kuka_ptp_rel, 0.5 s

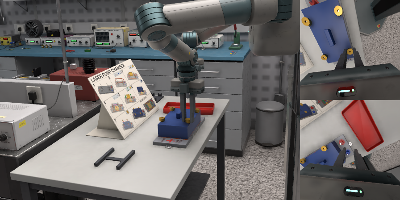R joints 57 34 -83 134 -118 99 145, 386 -117 122, 0 0 -100, -76 -65 0, 33. L joints 90 28 -128 132 -119 63 3, 384 132 93, 0 0 -100, -95 32 0, 23. Torso joints 876. Base. Camera 282 1595 633, 17 -94 -29, -99 -16 -5

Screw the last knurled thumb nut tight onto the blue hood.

R: PTP_REL {A1 0.03, A2 -0.02, A3 0.02, A4 0.07, A5 0.03, A6 0.06, A7 0.08}
L: PTP_REL {A1 8.74, A2 -8.50, A3 -12.05, A4 -0.03, A5 -2.22, A6 -12.74, A7 -52.99}
L: GRIP(17.1)
